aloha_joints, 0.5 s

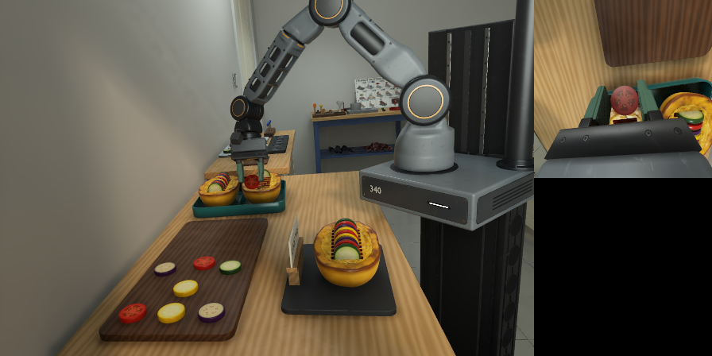R joints 52 35 105 26 48 57, 378 -309 969, 21 26 -94, 79 -62 1, 42. Torso joints 578. Base. Camera 902 586 1253, -52 -81 -27, -82 56 -10
[0.911, 0.607, 1.830, 0.457, 0.837, 0.994, 0.45, 0.578, 0.000, 0.000, 0.000]

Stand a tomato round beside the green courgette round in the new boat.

[0.964, 0.576, 1.842, -0.264, 0.683, 1.472, 0.43, 0.578, 0.000, 0.000, 0.000]
